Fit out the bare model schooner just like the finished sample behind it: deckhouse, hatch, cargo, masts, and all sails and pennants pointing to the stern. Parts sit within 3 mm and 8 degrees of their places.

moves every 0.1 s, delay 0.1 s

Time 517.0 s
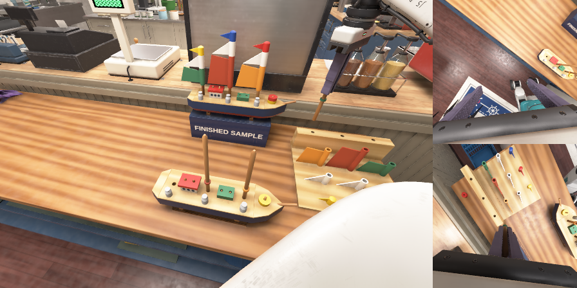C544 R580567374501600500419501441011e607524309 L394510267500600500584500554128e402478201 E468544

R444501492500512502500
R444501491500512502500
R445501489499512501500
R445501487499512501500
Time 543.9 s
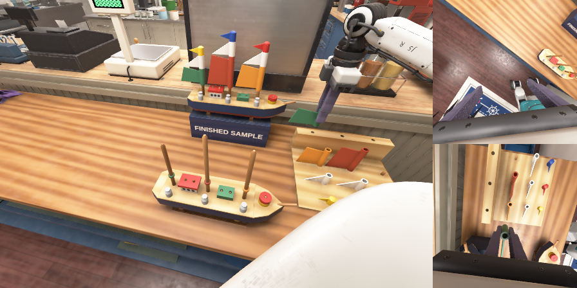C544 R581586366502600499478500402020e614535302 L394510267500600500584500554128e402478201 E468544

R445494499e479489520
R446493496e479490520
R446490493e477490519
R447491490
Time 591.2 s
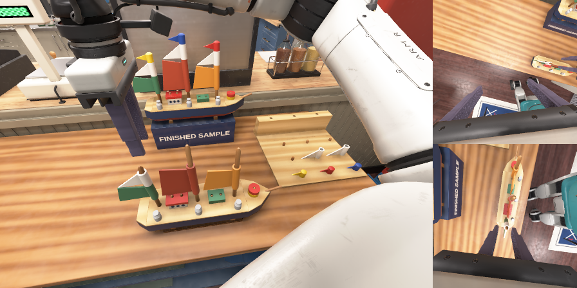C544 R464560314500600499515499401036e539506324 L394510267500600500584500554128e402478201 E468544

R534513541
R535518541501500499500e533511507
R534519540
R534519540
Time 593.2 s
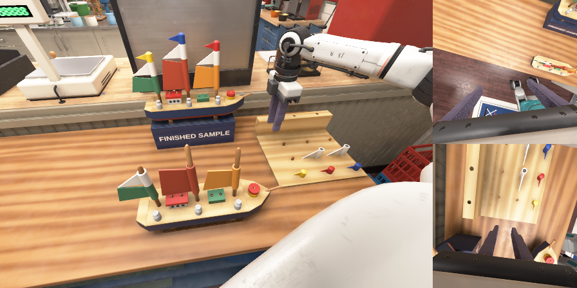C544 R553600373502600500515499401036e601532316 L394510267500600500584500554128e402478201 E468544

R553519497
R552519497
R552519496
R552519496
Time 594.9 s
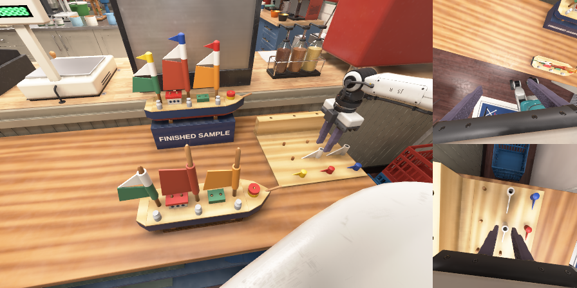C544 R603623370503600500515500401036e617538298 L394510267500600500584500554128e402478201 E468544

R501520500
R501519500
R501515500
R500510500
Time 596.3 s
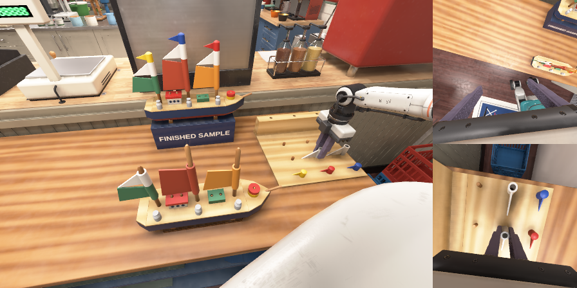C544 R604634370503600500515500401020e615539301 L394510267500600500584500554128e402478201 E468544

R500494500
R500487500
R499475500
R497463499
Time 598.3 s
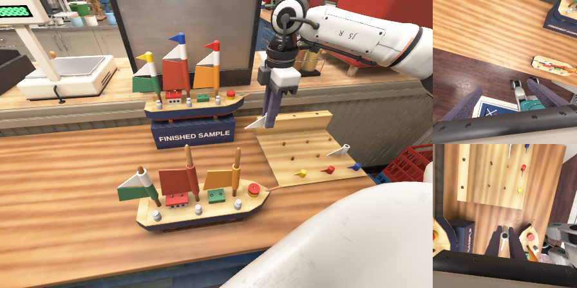C544 R533580352503600500514500401020e597526318 L394510267500600500584500554128e402478201 E468544

R458480473
R459480472
R460480469
R461480468499500501500
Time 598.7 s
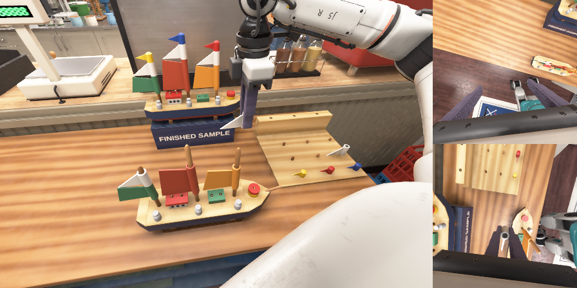C544 R515571339503600500514500401020e584520323 L394510267500600500584500554128e402478201 E468544

R463480467e470480506
R463480466
R463480466
R463481467
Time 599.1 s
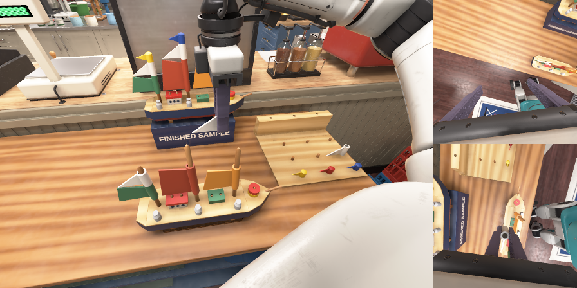C544 R499562324503600500514499401020e570511326 L394510267500600500584500554128e402478201 E468544

R466484469
R471489473
R480496481
R488501489
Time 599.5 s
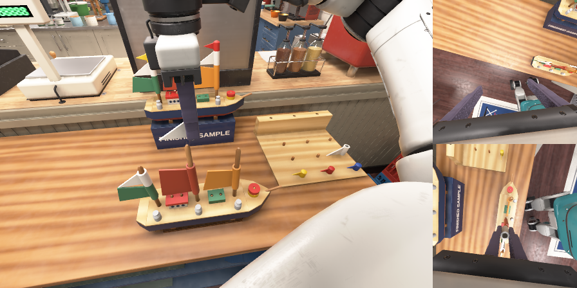C544 R487557314503600500514499401020e559506326 L394510267500600500584500554128e402478201 E468544

hold
R499501499499500500500
hold
hold
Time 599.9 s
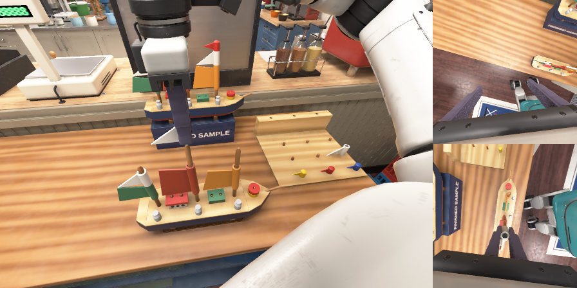C544 R485558312502600499514498401020e555506326 L394510267500600500584500554128e402478201 E468544

R499504500
R499508500501499499500e499498499
R499510500e499499500
R500510500
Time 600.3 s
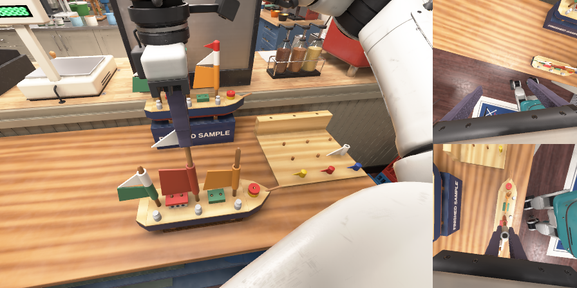C544 R485560312503600500515499401020e555506325 L394510267500600500584500554128e402478201 E468544

R501514500500500501500
R502517501
R502519501500500501500
R502521500500500501500
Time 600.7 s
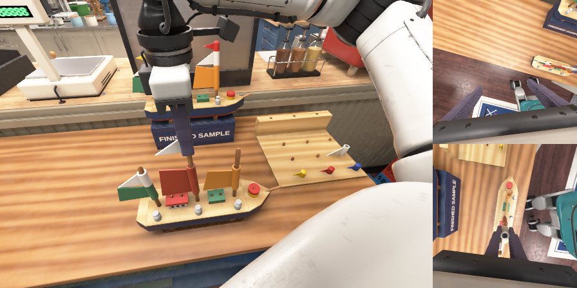C544 R485568312502600500515499401020e557509327 L394510267500600500584500554128e402478201 E468544

R503521500500500501500
R502519501
R502515501499500501500
R500510500
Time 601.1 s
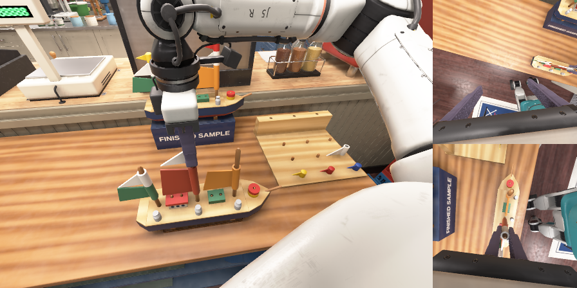C544 R486575312501600500515499401020e558513328 L394510267500600500584500554128e402478201 E468544

R500505500
hold
hold
hold
R500501500500500500513
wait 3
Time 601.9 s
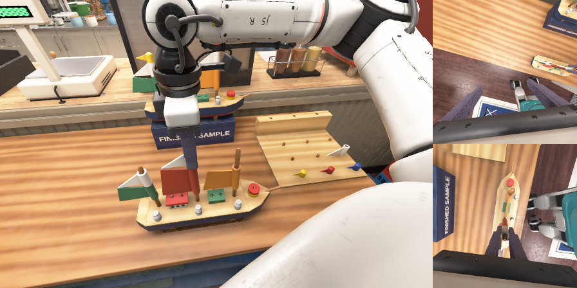C544 R486577312501600499515499401020e559514329 L394510267500600500584500554128e402478201 E468544

hold
hold
R500497500
R500491500
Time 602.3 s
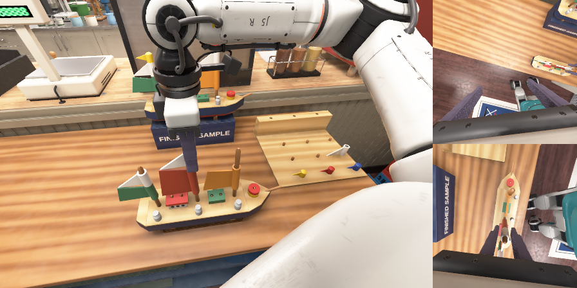C544 R486577312501600499515499401033e559514328 L394510267500600500584500554128e402478201 E468544

R500480500
R500467500
R500458501500500500503
R501452501e498477491
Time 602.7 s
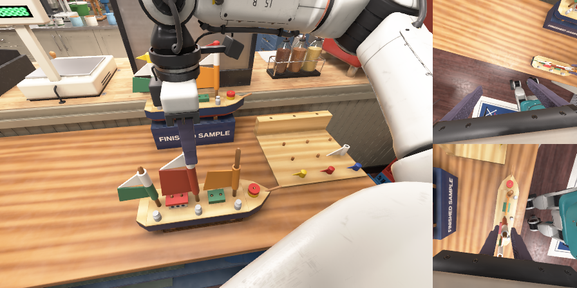C544 R486569312501600499515499401033e559511327 L394510267500600500584500554128e402478201 E468544

R508455506
R519464514e516484491
R530482523e528492492
R537502528e535506496
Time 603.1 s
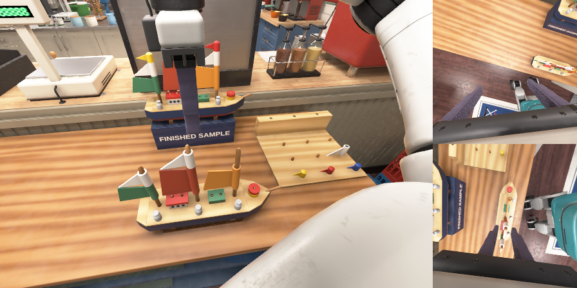C544 R490550315501600499515499401036e562503324 L394510267500600500584500554128e402478201 E468544

R540516530501500499500
R540522531
R540523531
R540524530
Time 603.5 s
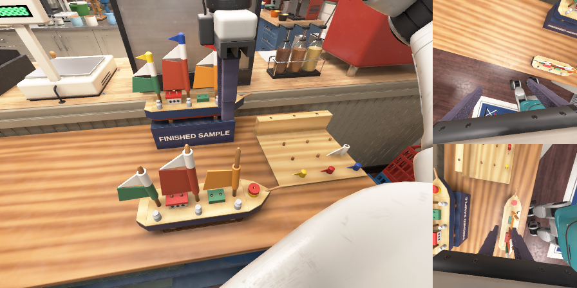C544 R507554328501600500515500401036e578509322 L394510267500600500584500554128e402478201 E468544

R540524530
R540523529
R541523528e527516488
R541523527
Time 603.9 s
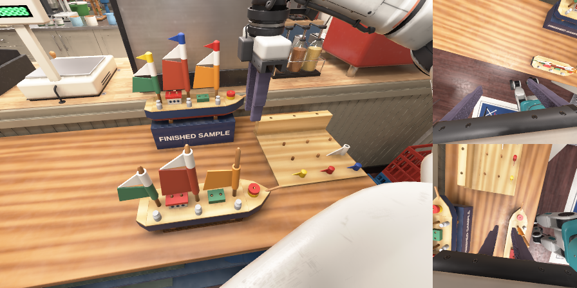C544 R524564341501600499515499401036e592519319 L394510267500600500584500554128e402478201 E468544

R542523525
R544524523
R544524522
R544524521501500499500
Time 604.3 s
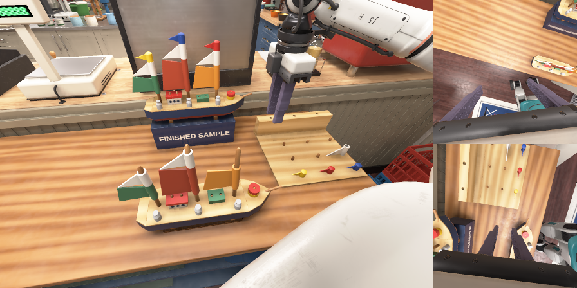C544 R545576353501600499515499401036e606528311 L394510267500600500584500554128e402478201 E468544

R546524519
R547524517
R547523516
R547523514
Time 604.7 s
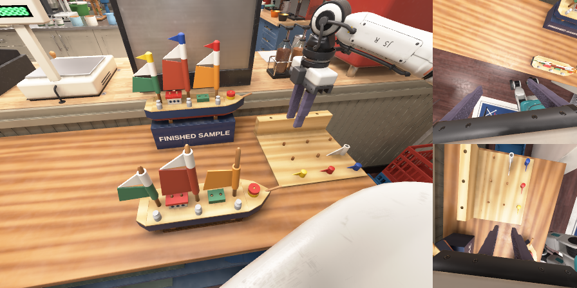C544 R563586361502600500515500401036e611533306 L394510267500600500584500554128e402478201 E468544

R547523513
R548523511
R549523509
R549523508501501498500
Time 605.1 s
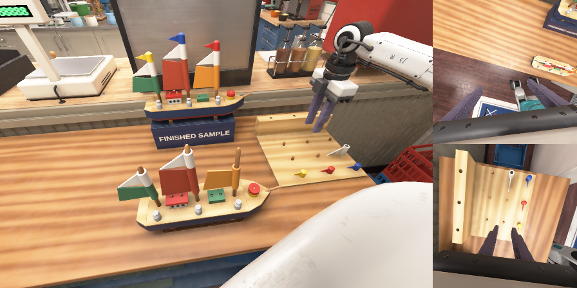C544 R587597367502600500515499401036e617537298 L394510267500600500584500554128e402478201 E468544

R549523508
R549523508
R549524508
R548524508
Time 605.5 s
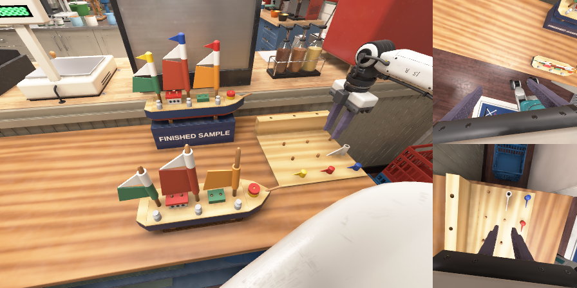C544 R606606370503600500515500401036e619538296 L394510267500600500584500554128e402478201 E468544

R545523508
R540523507
R530520505
R517515503
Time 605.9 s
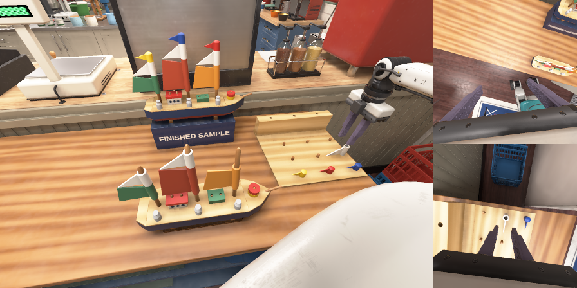C544 R626617373503600500515500401036e617538299 L394510267500600500584500554128e402478201 E468544

R508509502
hold
hold
hold
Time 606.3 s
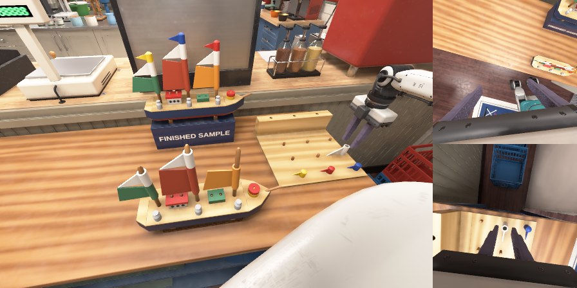C544 R631621374503600500515500401036e616538301 L394510267500600500584500554128e402478201 E468544

R500503500
R500508500
R500514500500501500500
R500518500
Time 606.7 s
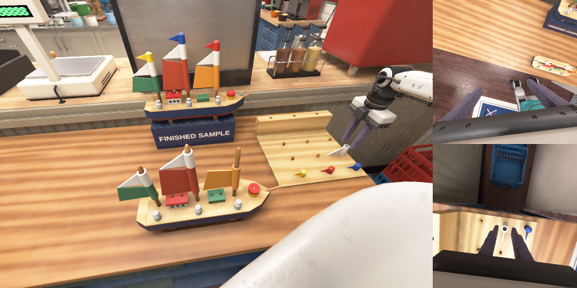C544 R631623374503600501515500401036e615538301 L394510267500600500584500554128e402478201 E468544

R500520500
R501519500
R501515500
R500510500
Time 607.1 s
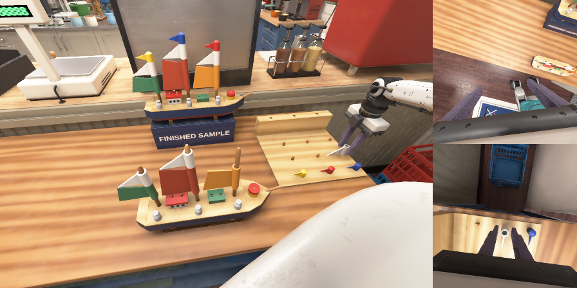C544 R631632374503600500514500401036e613540304 L394510267500600500584500554128e402478201 E468544

R500505500
hold
hold
R500500500500500500464
hold
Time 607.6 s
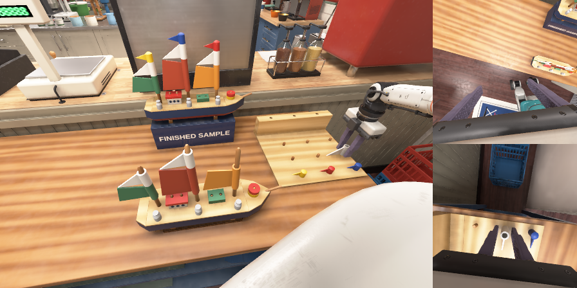C544 R631634374503600501514500401036e612540305 L394510267500600500584500554128e402478201 E468544

hold
hold
hold
hold
R500499500
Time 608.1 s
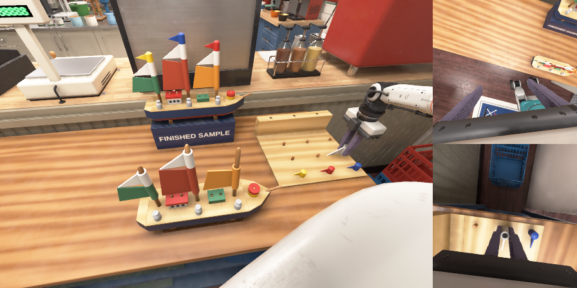C544 R631634374503600501514500401020e612540305 L394510267500600500584500554128e402478201 E468544

R500494500
R500486500
R497473499
R492462499
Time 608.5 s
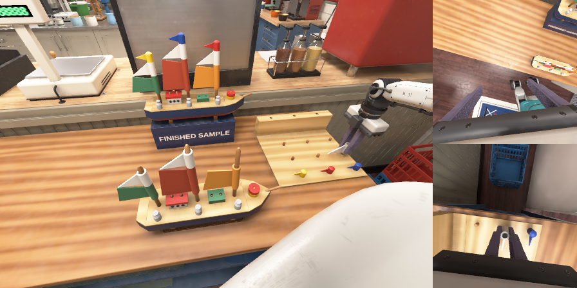C544 R631629373503600501514500401020e613539303 L394510267500600500584500554128e402478201 E468544

R480459497
R467461495
R457467493
R451474492
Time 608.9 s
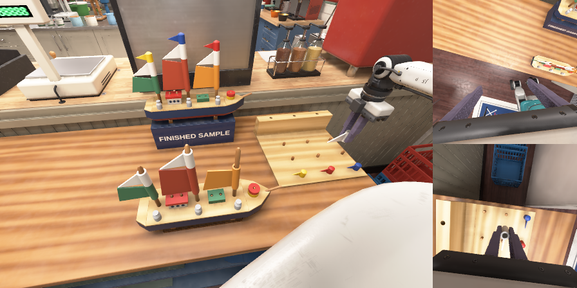C544 R618610372504600501514501401020e619537296 L394510267500600500584500554128e402478201 E468544

R448478491
R447480491
R447480491499499501500
R448480490
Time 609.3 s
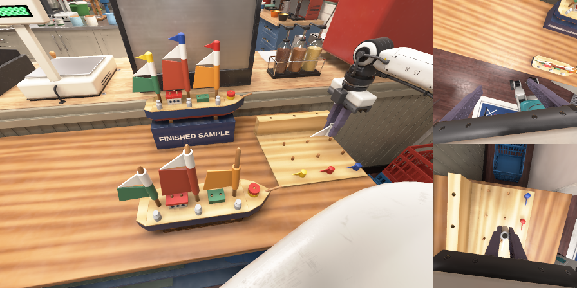C544 R595601368504600501514501401020e619537297 L394510267500600500584500554128e402478201 E468544

R448479488
R449479486
R450479483
R452479481500500501500
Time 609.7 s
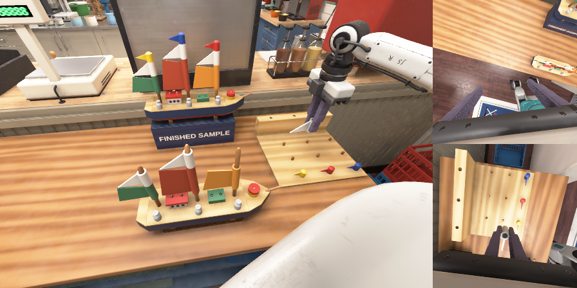C544 R576593363504600501514501401020e616536300 L394510267500600500584500554128e402478201 E468544

R453479478
R454479475e488491514 Le500500500
R456479474
R457479472
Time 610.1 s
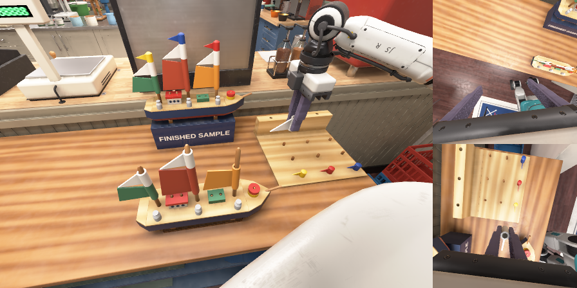C544 R555583353503600502514501401020e611534306 L394510267500600500584500554128e402478201 E468544

R458480469
R459479468
R461479466499499501500
R461480465
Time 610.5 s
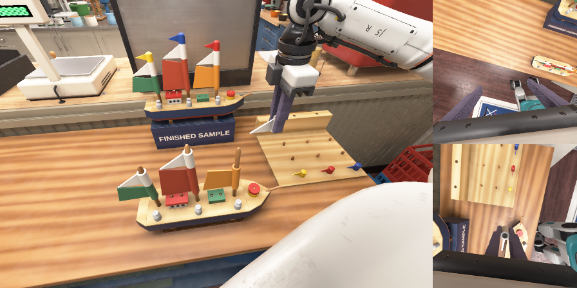C544 R537574339503600502514501401020e604529313 L394510267500600500584500554128e402478201 E468544

R462480465e475481515
R462480465
R464483467
R469487471
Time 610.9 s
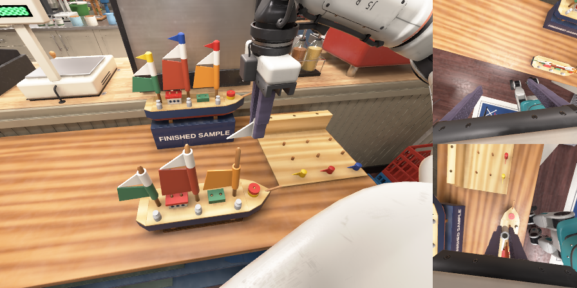C544 R519565322503600502515501401020e589519321 L394510267500600500584500554128e402478201 E468544

R478495480
R487501488
R494502495500500501500
hold
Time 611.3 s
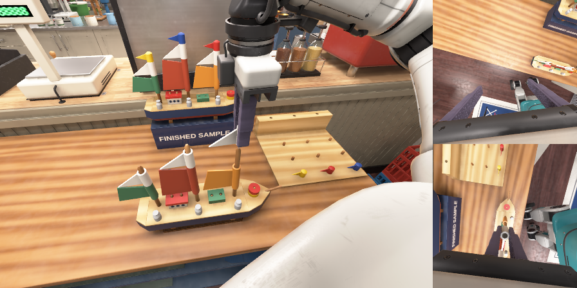C544 R512564316502600501515501401020e582517323 L394510267500600500584500554128e402478201 E468544

hold
hold
R500504500
R499508500
R499510500
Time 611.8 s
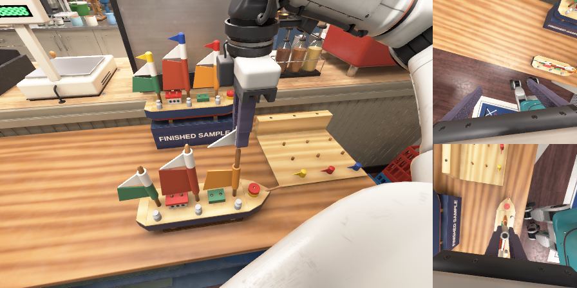C544 R512564316502600501515501401020e583517324 L394510267500600500584500554128e402478201 E468544

R500511500
R501514500
R501517500
R501519500499501501500
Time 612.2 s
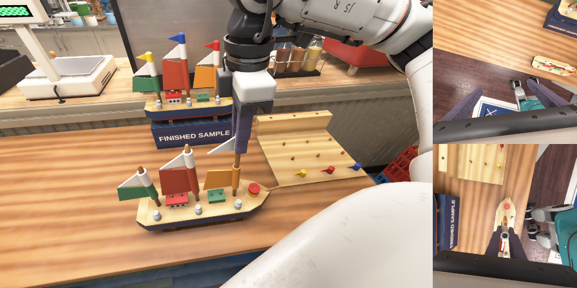C544 R512569316502600502515501401020e583519324 L394510267500600500584500554128e402478201 E468544

R502520501
R502521500500500501500e507506498
R502520500
R501515500500500501500
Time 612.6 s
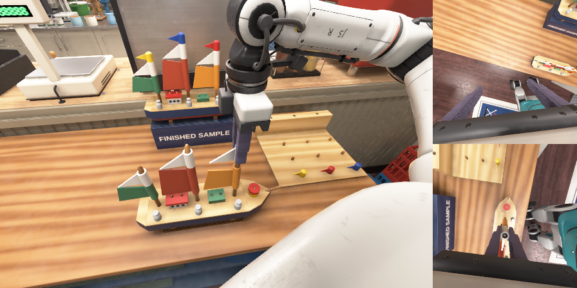C544 R513579316501600501514501401020e586523323 L394510267500600500584500554128e402478201 E468544

R500510500
R500505501
hold
hold
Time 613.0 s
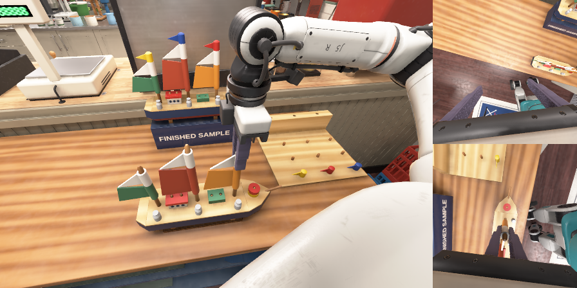C544 R513583316500600501514501401020e587525323 L394510267500600500584500554128e402478201 E468544

hold
R500501500500500500513
hold
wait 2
R500497500
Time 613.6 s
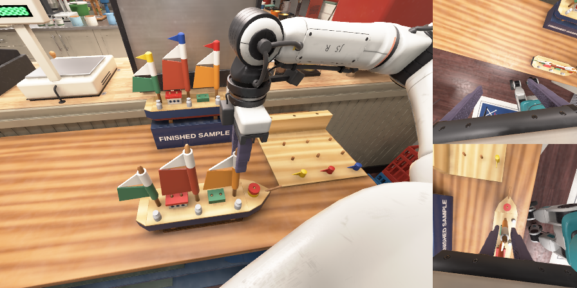C544 R513583316501600501514501401033e587525323 L394510267500600500584500554128e402478201 E468544

R500491500
R500481500
R500471500
R500463500500500500503
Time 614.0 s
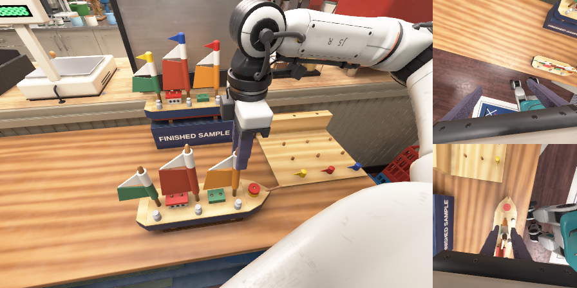C544 R513579316500600501514501401033e587523323 L394510267500600500584500554128e402478201 E468544

R501458500
R509466503
R520483509
R530503514e528508487
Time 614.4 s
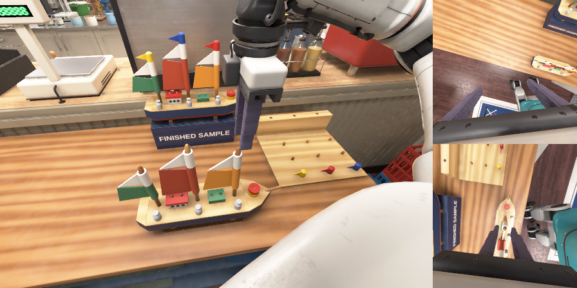C544 R516562317500600501514501401036e588519321 L394510267500600500584500554128e402478201 E468544

R536521516
R537530516
R537534516
R536534516500500500500
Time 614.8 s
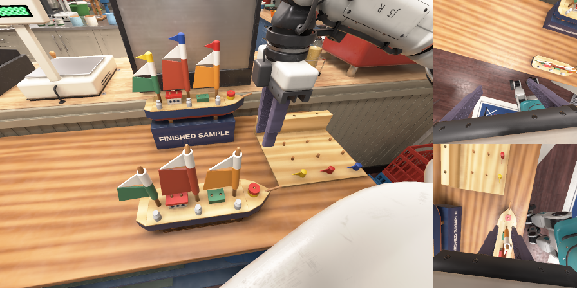C544 R531571324500600501514501401036e604528313 L394510267500600500584500554128e402478201 E468544

R536534516
R536534516
R537534516
R537533516
